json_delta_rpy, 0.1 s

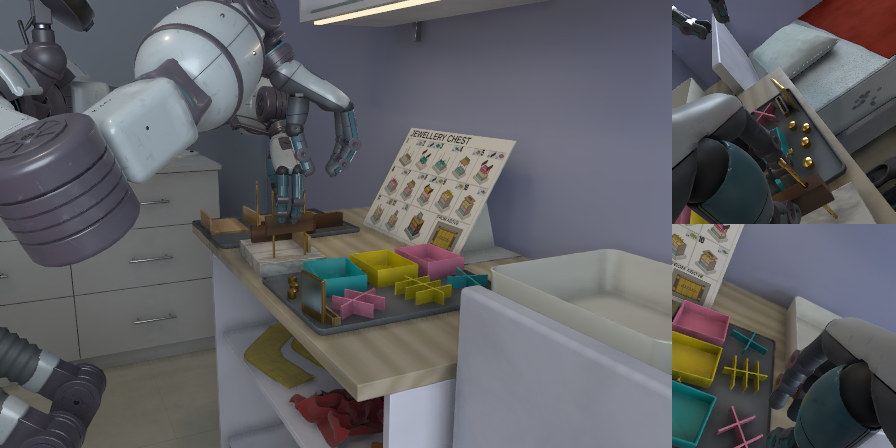R 653 -234 257, 0 0 -100, 100 0 0, 18, tips 21 39 153, 34 77 154, 9 77 154. L 609 5 122, -1 -5 -100, -23 97 -4, 8, tips 21 -42 152, 33 -70 154, 9 -71 154. Base. Camera 529 -1208 388, 15 96 -23, 99 -15 0

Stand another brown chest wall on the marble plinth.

{"left": {"position": {"x": 0.0, "y": 0.9, "z": -12.4}, "grip": 0.00}}
